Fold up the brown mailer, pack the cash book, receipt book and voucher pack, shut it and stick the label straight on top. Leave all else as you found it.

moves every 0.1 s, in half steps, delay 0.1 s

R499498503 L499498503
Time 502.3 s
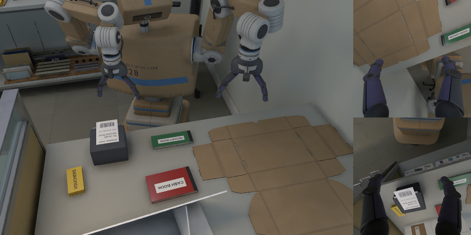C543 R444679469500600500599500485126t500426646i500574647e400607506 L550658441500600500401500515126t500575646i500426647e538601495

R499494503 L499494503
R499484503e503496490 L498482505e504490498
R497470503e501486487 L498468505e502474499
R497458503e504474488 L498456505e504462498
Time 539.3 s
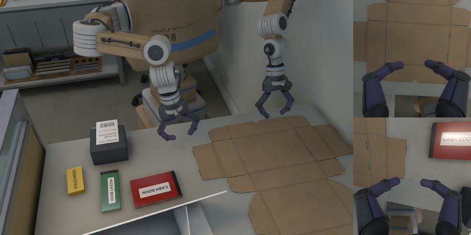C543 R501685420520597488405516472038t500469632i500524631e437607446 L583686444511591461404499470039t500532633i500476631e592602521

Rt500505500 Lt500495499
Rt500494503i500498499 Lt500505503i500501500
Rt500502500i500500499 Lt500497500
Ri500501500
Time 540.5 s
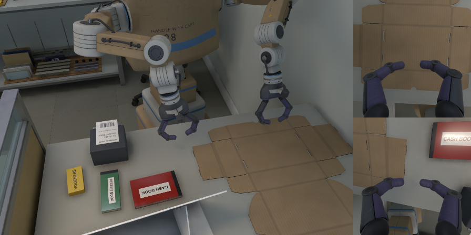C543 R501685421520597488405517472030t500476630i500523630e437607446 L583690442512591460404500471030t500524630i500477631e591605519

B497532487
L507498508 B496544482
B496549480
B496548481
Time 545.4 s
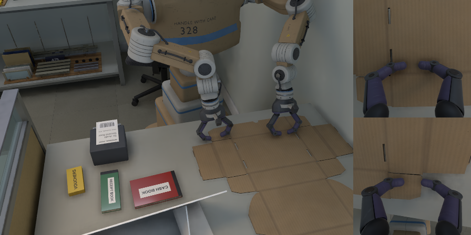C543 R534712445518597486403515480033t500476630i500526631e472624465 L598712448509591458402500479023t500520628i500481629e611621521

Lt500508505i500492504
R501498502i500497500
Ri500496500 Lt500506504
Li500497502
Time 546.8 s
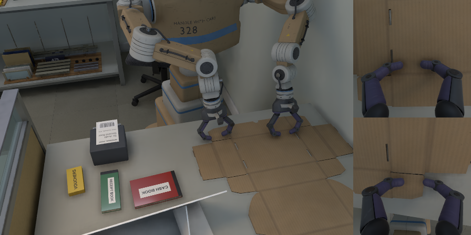C543 R535711445518597486403515479037t500476630i500530633e474623465 L598712448509590458402500479034t500524630i500474630e611621521

R514464503i500483494
R522456506i500482493
R529452508i500481492 Lt500502503i500504502
R541454511501500497500i500481493
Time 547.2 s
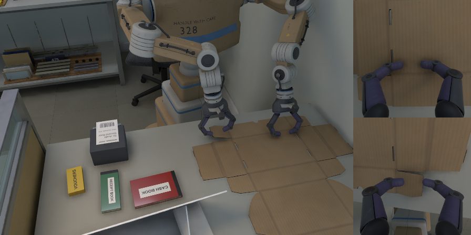C543 R536704445518597486403515479036t500476630i500528632e474619466 L598712448510590458402500479034t500525630i500475630e611621521

R551458514i500482494
R542474513 Li500504502
R521490509i500494501 Lt500501503
Ri500500503 Li500504502
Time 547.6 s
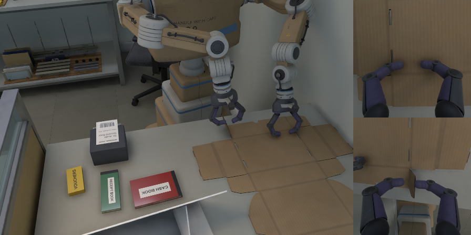C543 R544696447519597487403516479018t500476630i500511624e480615468 L598712448509590458402500479033t500525630i500476630e611621521

Ri500505504
Ri500508506
Ri500510506 Lt500501503
Ri500511507
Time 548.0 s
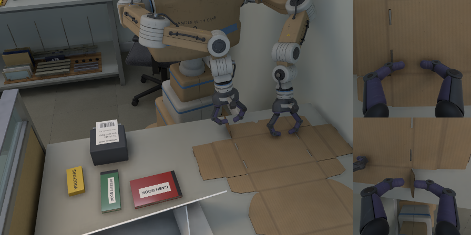C543 R544695447519597486403516479019t500476630i500512625e481615469 L598712448509590458402500479030t500524630i500477630e611621521

Ri500511507
Ri500511507 Lt500501503
Ri500509506
Ri500507505 Lt500500503
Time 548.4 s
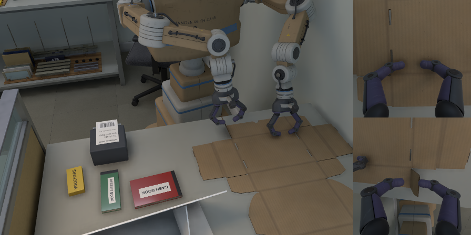C543 R544695447519597486403516479029t500476630i500521629e481614469 L598712448509590458402500479030t500524630i500478630e611621521

Ri500504505
Ri500501504
Ri500498503 Lt500501502i500501502
Ri500496502
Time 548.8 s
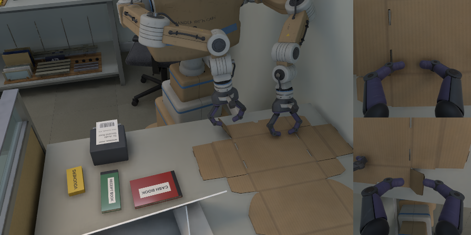C543 R543695447518597486403515480038t500476630i500530632e481614469 L598712448509590458402500479029t500523630i500478630e611621521

Ri500494501 Li500501503
Ri500492501
Ri500491500 Li500500503
Ri500491500
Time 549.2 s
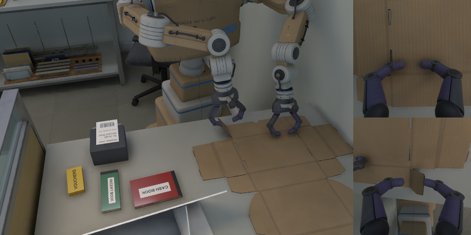C543 R543695447518597486403515480037t500476630i500529632e481614469 L598712448509590458402500479029t500523630i500478630e611621521

R503502503t500499500i500495499
R497494508i500499500 Lt500501502i500499503
R482492509i500501501
R458510502
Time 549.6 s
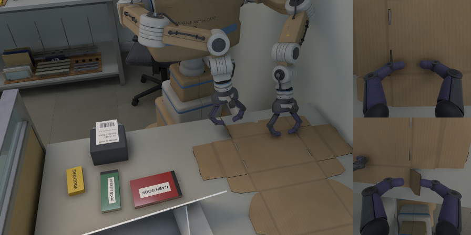C543 R543695448518597486403515479031t500475630i500523630e480614468 L598712448509590458402500479029t500523630i500478630e611621521

R445536492i500501500 Li500498503
R449558493
R472562496
R505550502 Li500498503
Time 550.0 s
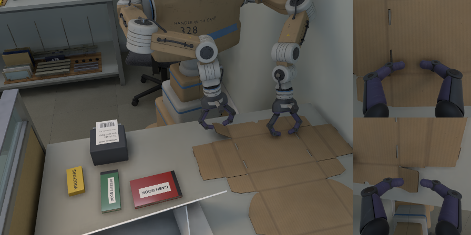C543 R534701447519597486403516479032t500475630i500524631e471618465 L598712448509590458402500479029t500523630i500478630e611621521

R532522509
R537486511 Li500497504
R535458512
R539450512
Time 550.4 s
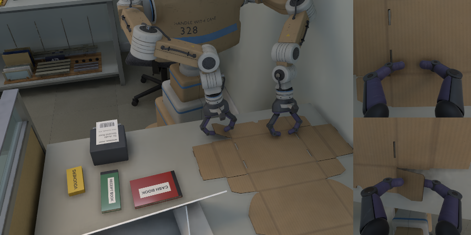C543 R538707448519597486403516479032t500475630i500524631e475622465 L598712448509590458402500479029t500523630i500478630e611621521

R546458512
R550470512499500498500
R555478514500500496500
R555490514503500490500 Lt500502502i500496504
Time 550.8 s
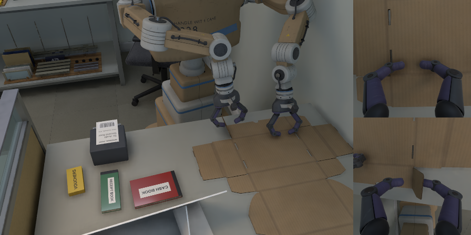C543 R547699450519597486404516479033t500475630i500525631e483617469 L598712448509590458402500479029t500523630i500478630e611621521

R553500513503500486500
R548512513503500481500
R541520509504500477500 Li500496505
R532528509504500477500 Li500495505
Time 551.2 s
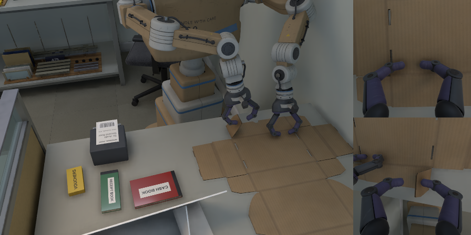C543 R559699452528595488405525480033t500475630i500525631e488619471 L598712448509590458402500479029t500523629i500478630e611621521

R522530506503500481500
R515530505504500488500i500499500
R510528504501500493500
R506522504 Lt500502503i500494505
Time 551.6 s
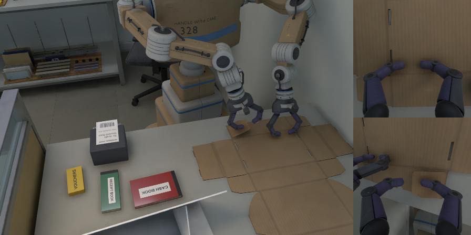C543 R564705453540591491409538481032t500475630i500524630e485626469 L598712448509590458402500479029t500523629i500478630e611621521

R503512503499500498500
R501506502
hold
Ri500501501
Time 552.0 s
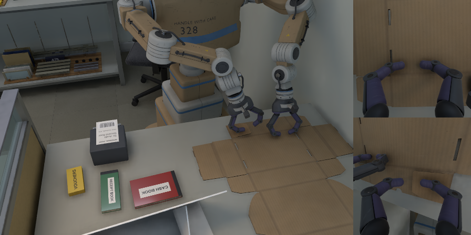C543 R566708454541591491410539481032t500475630i500523630e485629470 L598712448509590458402500479029t500523630i500478630e611621521

Li500493506
hold
Ri500502501
hold
R498494501499500503500i500502502
R491478499498500512500i500503502
R484462498495500519500 Li500492506
R472456496495500524500
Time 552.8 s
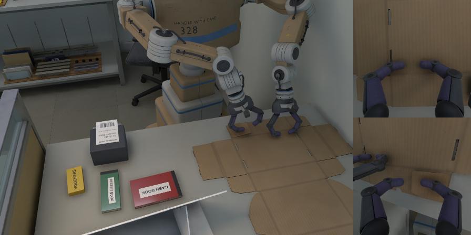C543 R565707453538592490409536481033t500475630i500525631e487627470 L598712448509590458402500479029t500523630i500477630e611621521

R458460493494500528500
R451470490494500528500i500499499
R448484489494500528500
R449508491492500529500 Lt500503503
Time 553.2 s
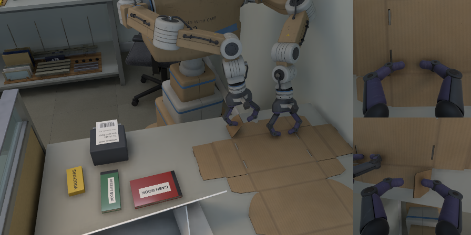C543 R557699452521597487404518479034t500475630i500526631e492618474 L598712448509590458402500479029t500523630i500477630e611621521

R456524494494500526500e531498524
R475518497496500517500e525498518 Li500491506
hold
Lt500504502
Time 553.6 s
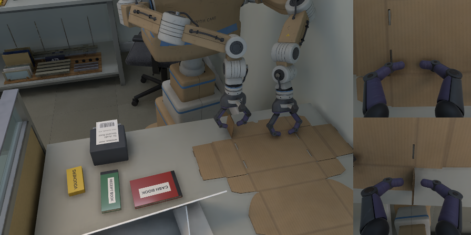C543 R548702450504598483402501479033t500475630i500525631e496617477 L598712448509590458402500479029t500523630i500477630e611621521

hold
hold
Li500490506
R498500501
hold
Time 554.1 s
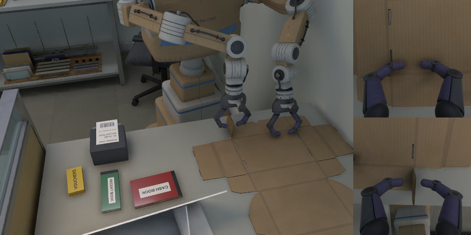C543 R548702450504598483402500479033t500475630i500525631e497617477 L598712448509590458402500479029t500523630i500478630e611621521

hold
Rt500502500i500498500 L500488504
Rt500505500i500495500 L500458504t500503503i500489507
Ri500495500 L501422502500500500500t500500501i500491504
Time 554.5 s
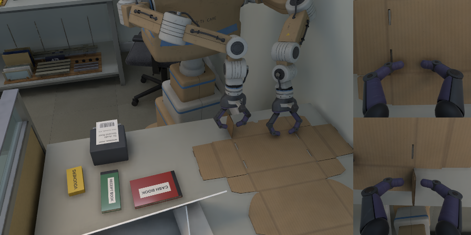C543 R548703450504598483402500479031t500476630i500524631e497617477 L598711448509591459402500479037t500526631i500472634e611621521

R495496504i500495500 L499398503t500498499i500504497
Rt500502500i500495500 L498390501t500497498i500508495
Rt500502500i500495500 L499394498i500508495
Rt500503500i500495500 L499410498
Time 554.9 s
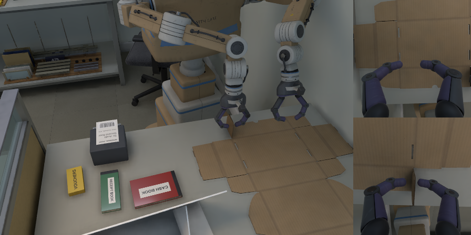C543 R548703450504598483402500479021t500481630i500518631e496617477 L598690448509590458402500479034t500524631i500474632e612609524

Rt500503500i500495500 L499428498
Rt500504500i500495500 L499456498
Rt500504500i500495500
Rt500504500i500495500
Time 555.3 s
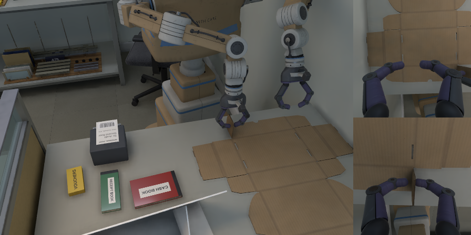C543 R548703450504598483402500479011t500485630i500512631e496617477 L598678447509591459402500479030t500523630i500477631e610600526

Rt500504500i500495500
Rt500504500i500495500
Rt500504500i500496500
R497496503t500502500i500499500 L497498503
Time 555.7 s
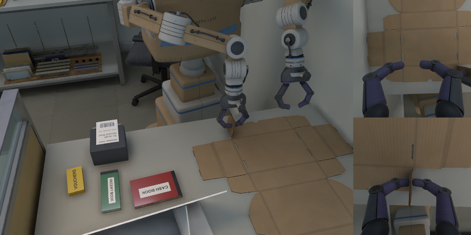C543 R548703450504598483402500479001t500489630i500507631e496617477 L598678447509591459402500479030t500523630i500477631e610600526

Rt500506496i500489493
Rt500512491i500479484
Rt500517486i500474476
Rt500516487i500475477
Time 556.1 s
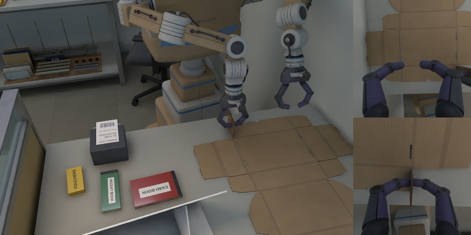C543 R548702450504598483402500479000t500491629i500505630e496617477 L598678447509591459402500479030t500523630i500477631e610600526

Rt500517487i500473477
R489498509
R475498519
R462496529e463482478
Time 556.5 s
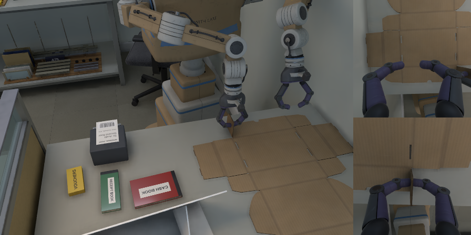C543 R546703451504598483402500479000t500491629i500505630e495616476 L598678447509591459402500479030t500523630i500477631e610600526

R450496536e453476476
R443498541 L497498503
R446498542
R443498541e460478486
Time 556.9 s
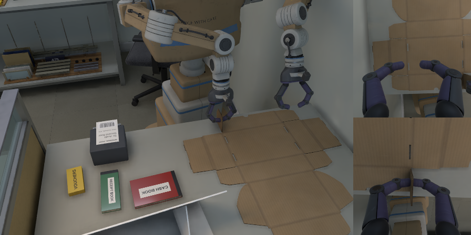C543 R536703458504598482402500479000t500491629i500505631e486612471 L598678447509591459402500479030t500523630i500477631e610600526

R443498541503498501500e463478489
R442498543e463484489
R445498544
R444498542
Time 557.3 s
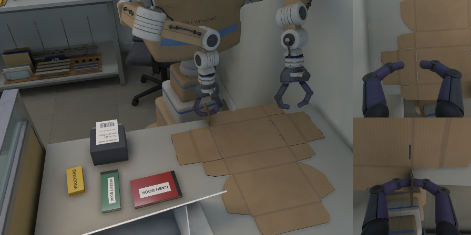C543 R524703467504598483402501478000t500491629i500505631e477608469 L598678447509591459402500479030t500523630i500477631e610600526

R446496542500498500500
R443496541
R445498540
R451498538
